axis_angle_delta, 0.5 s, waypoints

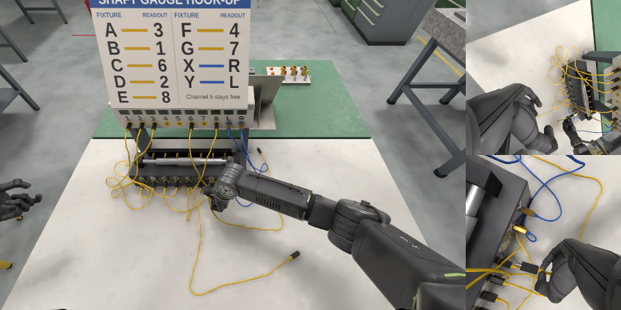R 459 85 86, 27 78 -56, -17 -54 -83, 0, tips 13 30 90, 16 42 92, 5 38 53, -9 36 47, -18 35 42. L 360 440 315, 36 -92 -16, 0 -17 98, 23, tips 14 -15 91, 14 -64 92, 6 -37 62, -8 -34 55, -18 -33 50. Base. Head 0 53. Camera 127 3 753, 61 0 -80, 0 -100 0

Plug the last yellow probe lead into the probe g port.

right position: 2.2 0.2 -4.7; rotation: 0.44 0.01 -0.90 5.6; thumb: 0.3 1.4 -0.7; index: 0.3 -1.3 -1.0; middle: 0.0 0.0 0.0; ring: 0.0 0.0 0.0; little: 0.0 0.0 0.0
left position: 0.1 0.0 0.0; rotation: -0.94 -0.32 -0.11 0.1; gripper: 2.4; thumb: 0.0 0.1 0.1; index: 0.0 0.0 0.0; middle: 0.0 0.0 0.0; ring: 0.0 0.0 -0.1; little: 0.0 0.0 0.0
base: 0.0 0.0 0.0
